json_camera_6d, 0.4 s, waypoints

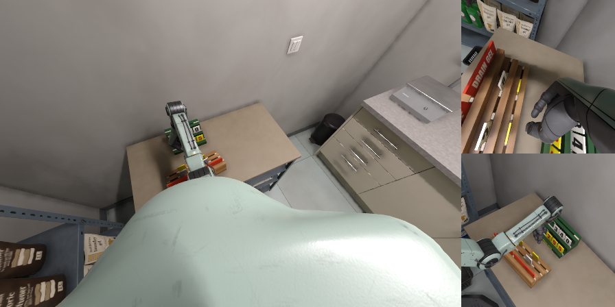R -248 -31 889, 45 47 76, -89 33 32, 2, tips 25 31 149, 27 60 147, 7 43 87, -12 40 81. Camera 889, 0 -49 -87
{"arm": {"position": [-0.248, -0.031, 0.889], "rotation": [0.101, 0.817, -0.567, -0.887, 0.333, 0.321], "gripper": 0.002, "thumb": [0.025, 0.031, 0.149], "index": [0.027, 0.060, 0.147], "middle": [0.007, 0.043, 0.087], "ring": [-0.012, 0.040, 0.081]}}

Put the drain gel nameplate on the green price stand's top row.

{"arm": {"position": [-0.251, 0.012, 0.855], "rotation": [-0.316, 0.763, -0.565, -0.899, -0.050, 0.435], "gripper": 0.002, "thumb": [0.025, 0.031, 0.149], "index": [0.027, 0.060, 0.147], "middle": [0.007, 0.043, 0.087], "ring": [-0.012, 0.040, 0.081]}}
